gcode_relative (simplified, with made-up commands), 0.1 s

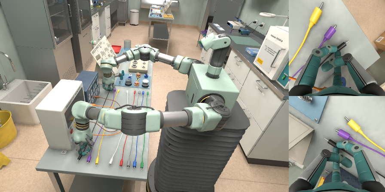R 630 -307 864, 0 -25 -97, -1 97 -25, 15, tips 0 28 102, 9 2 145, -9 2 145. L 641 277 865, 7 25 -97, 27 93 26, 15, tips 0 -29 103, 8 -3 145, -9 -2 145. Base. Camera 357 798 1614, 0 -82 -58, -100 -6 7

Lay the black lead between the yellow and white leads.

T1 G91 G1 X-9.1 Y1.6 Z10.7 A0.0 B0.0 C0.0 S0.4
T2 G91 G1 X-10.5 Y-1.3 Z10.8 A-0.1 B0.1 C1.0 S0.0
